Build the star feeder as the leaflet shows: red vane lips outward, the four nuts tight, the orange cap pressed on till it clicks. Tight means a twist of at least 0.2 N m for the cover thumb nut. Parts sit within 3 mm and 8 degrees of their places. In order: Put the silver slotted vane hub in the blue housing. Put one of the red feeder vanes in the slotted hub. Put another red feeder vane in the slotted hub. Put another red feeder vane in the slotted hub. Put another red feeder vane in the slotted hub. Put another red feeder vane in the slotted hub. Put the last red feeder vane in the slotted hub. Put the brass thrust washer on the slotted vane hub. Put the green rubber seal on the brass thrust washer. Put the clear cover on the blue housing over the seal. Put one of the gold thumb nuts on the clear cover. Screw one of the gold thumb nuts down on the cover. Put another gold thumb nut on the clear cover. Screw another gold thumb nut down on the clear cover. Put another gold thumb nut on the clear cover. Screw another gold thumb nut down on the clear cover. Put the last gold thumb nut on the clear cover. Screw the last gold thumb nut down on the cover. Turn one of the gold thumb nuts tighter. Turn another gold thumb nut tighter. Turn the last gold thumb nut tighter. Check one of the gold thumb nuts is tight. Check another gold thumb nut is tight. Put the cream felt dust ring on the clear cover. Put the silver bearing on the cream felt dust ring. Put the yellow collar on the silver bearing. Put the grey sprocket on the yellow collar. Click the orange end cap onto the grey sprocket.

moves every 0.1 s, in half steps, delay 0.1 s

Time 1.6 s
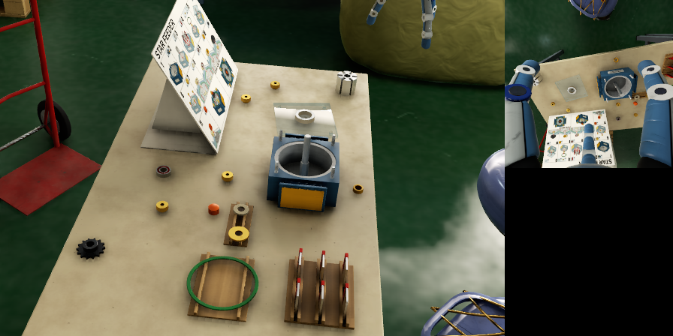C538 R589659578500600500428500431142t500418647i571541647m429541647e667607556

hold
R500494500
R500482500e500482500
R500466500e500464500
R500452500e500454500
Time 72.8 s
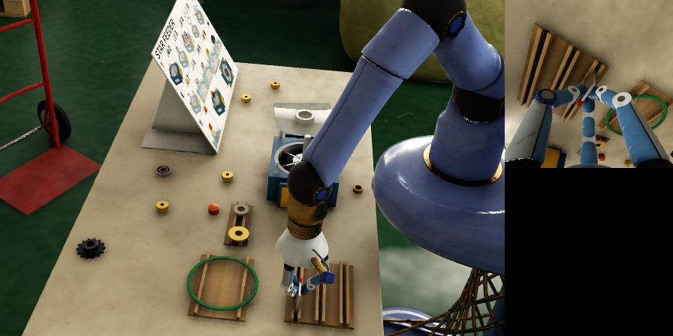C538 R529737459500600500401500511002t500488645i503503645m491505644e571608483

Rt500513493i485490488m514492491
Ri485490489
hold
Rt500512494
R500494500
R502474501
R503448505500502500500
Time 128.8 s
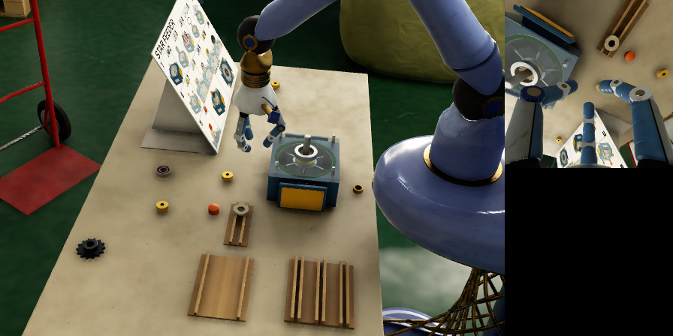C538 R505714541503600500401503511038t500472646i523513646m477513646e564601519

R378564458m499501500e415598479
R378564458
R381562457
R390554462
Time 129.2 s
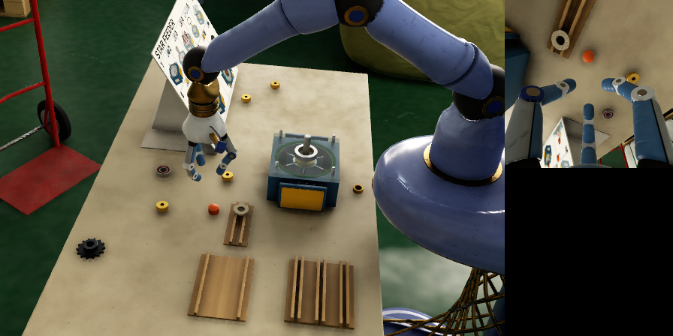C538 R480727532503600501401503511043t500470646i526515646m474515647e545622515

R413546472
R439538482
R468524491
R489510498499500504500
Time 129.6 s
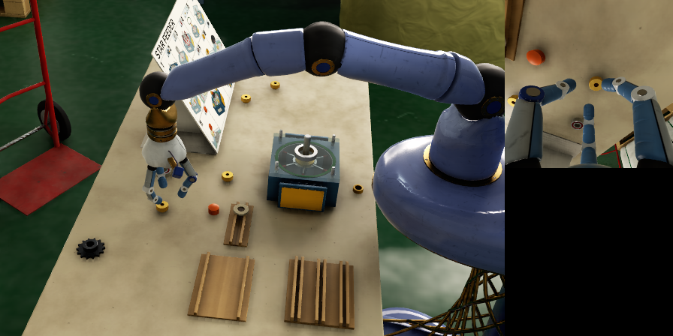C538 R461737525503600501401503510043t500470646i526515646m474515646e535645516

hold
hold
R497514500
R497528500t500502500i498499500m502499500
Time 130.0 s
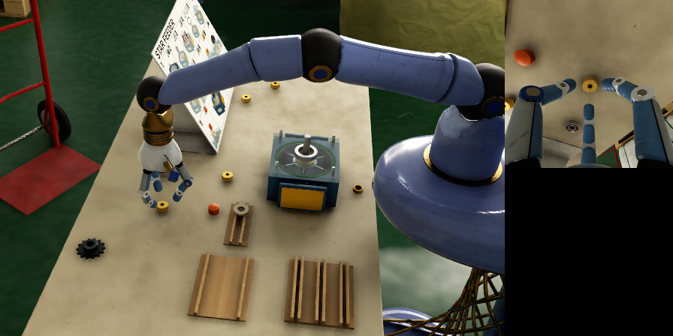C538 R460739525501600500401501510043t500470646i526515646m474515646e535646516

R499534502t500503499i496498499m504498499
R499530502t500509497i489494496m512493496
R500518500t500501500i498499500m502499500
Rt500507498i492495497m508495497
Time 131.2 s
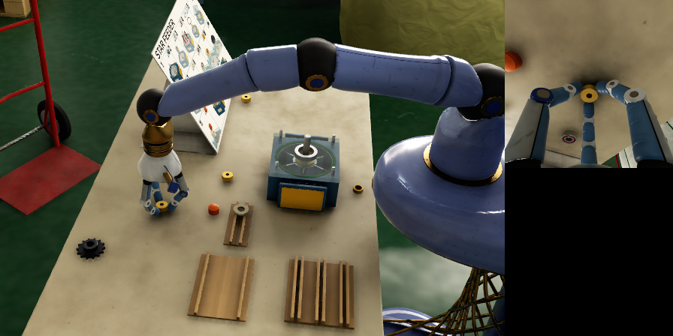C538 R459746525501600500401501510027t500481647i517510647m478512647e533651516

Rt500508497i491494495m511494496
Rt500509496i491494494m511494495
Rt500510496i489493494m512493495
Rt500511494i487491492m513492493
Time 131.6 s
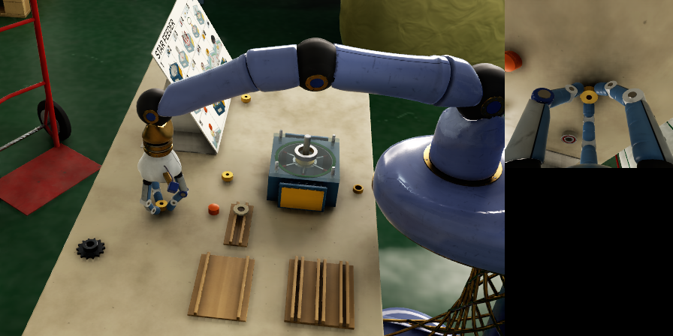C538 R459746525501600500401501510022t500483646i515509646m481511646e533651517

Rt500512494i486491492m514492493
hold
R502494501500498500500
R510476506500486500500
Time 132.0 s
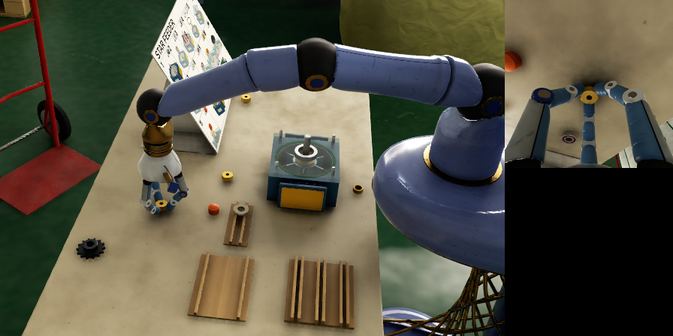C538 R459746525501600500401501510021t500484646i515509645m481511645e533651517

R522454514500468500500
R543436530500440500500t500512494i485490491m515491492
R564430545500416500500t500514493i483488489m518489490
R578440554498400499500t500516492i480488488m520488489
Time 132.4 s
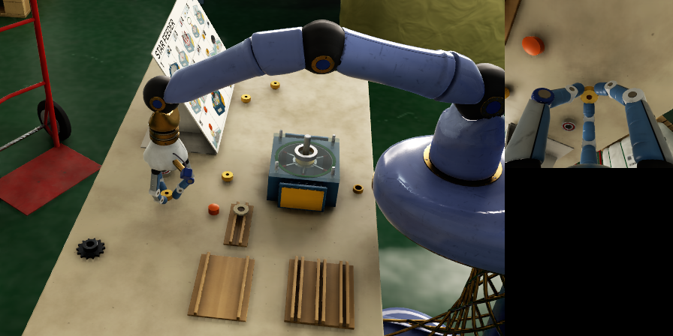C538 R464738528500600500401500487021t500484646i515508645m481511645e537640518

R581452557498392499500i479488487m521487488
R579464555500388497500t500517491
R578472554500390497500i479489487e547436549
R578476554500390497500e547446549
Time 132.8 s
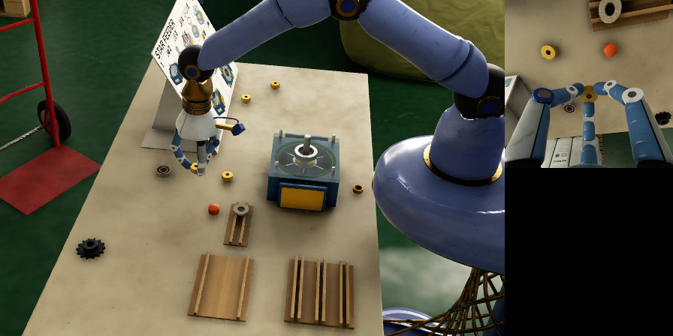C538 R480727540500600500437500423020t500484646i515508645m482510645e547619527

R578478557500390497500e552450553
R576478556498392499500e553454554
R579476555498390499500e558458553
R581474557500390497500e562460551
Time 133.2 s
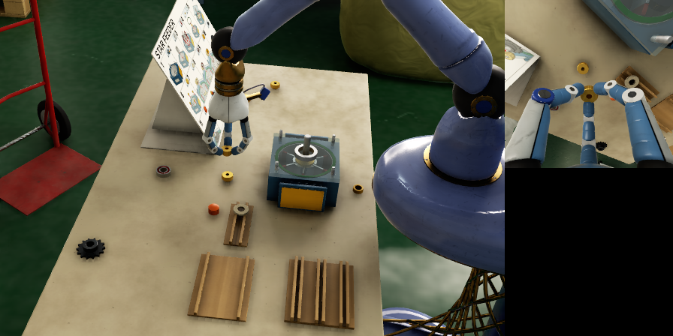C538 R496723551500600500511500401020t500484646i515508645m482510645e558608538

R582472558501392498500
R584472559498400499500
R584476559498410499500
R569484549500432497500e559482538
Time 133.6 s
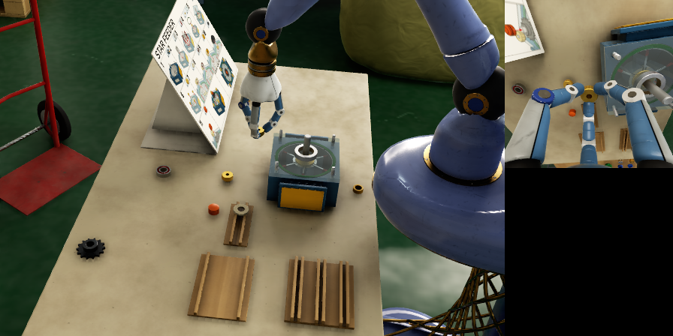C538 R514717563501600500578499437020t500484646i515508645m482510645e572599549

R548494533500456497500e544494538
R524500518500478500500e525500527
R508502507500492500500
R500500500t500514493i482490489m518489490
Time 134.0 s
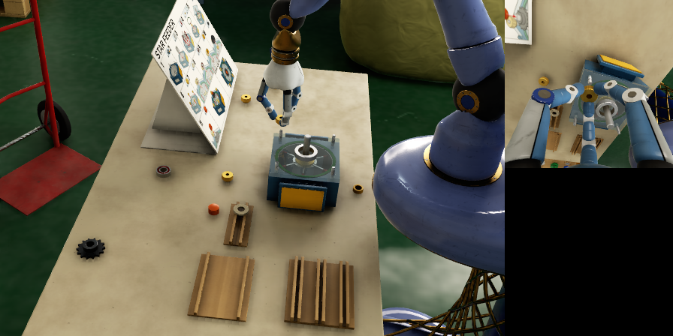C538 R525715570501600500595499469020t500484646i515508645m482510645e582597556

Rt500511495i486493493m514491493
hold
R501502498498500499500
R501504498i486492492
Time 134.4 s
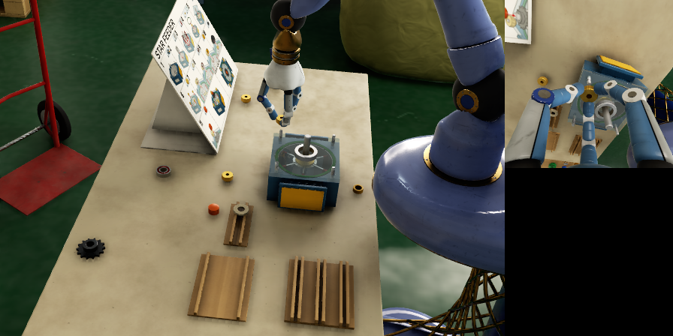C538 R525715570501600500595499469021t500483646i515508645m481510645e582597556

R500508500
R500510500
R500510500
R500510500e498506511
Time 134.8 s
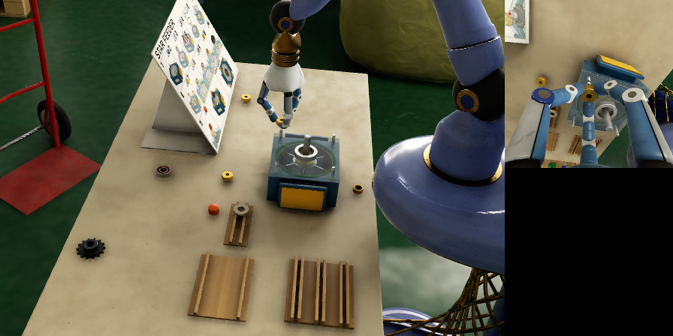C538 R525717570502600500595498470021t500483646i515508645m481510645e581598557

R500512500e498508514
R500512500
R500510497
R501510498
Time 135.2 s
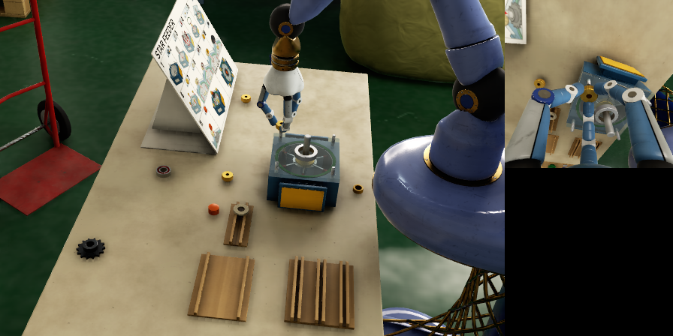C538 R525719570502600500595498469021t500483646i515508645m481510645e580599559

R500512500
R500514500t501512494i485492492m516491491
R500498500t501514493i483491490m519490489
Rt501514493i482490490m520489489
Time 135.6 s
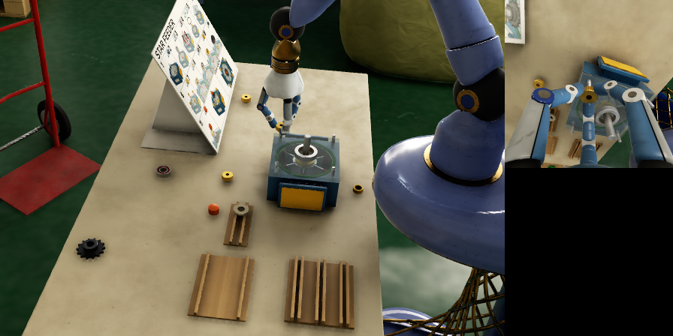C538 R525721570502600500595498469020t500484645i515508645m481510645e579600559

hold
R500500500
hold
hold
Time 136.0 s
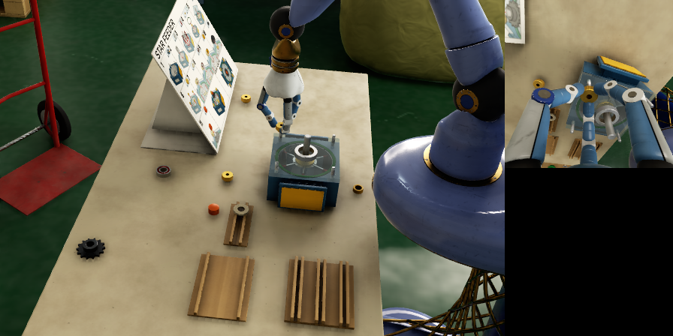C538 R525720570502600500595498469020t500484646i515508645m481510645e580600559

Rt501511495i486492493m516491492
R500498500i487492493m515491492
R500496500e505500507
Re509500511
R502498501500500503500
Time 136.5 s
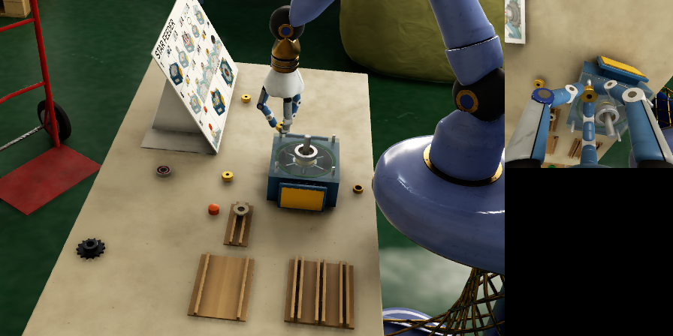C538 R525720570502600500595498470021t500483646i515508645m481510645e580599559

R502504501
R500508500
R500512500e497508513
R500514500i485492492m516491492e497510516
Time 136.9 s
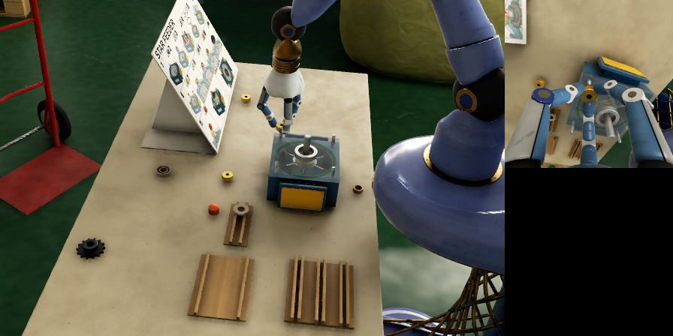C538 R525721570500600500595500470020t500483646i515508645m482510645e581600560

R500514500t501514493i482491490m518489490
R501510498t501511495i486493493m514491493
R501510498t501511495
R500512500t501511495
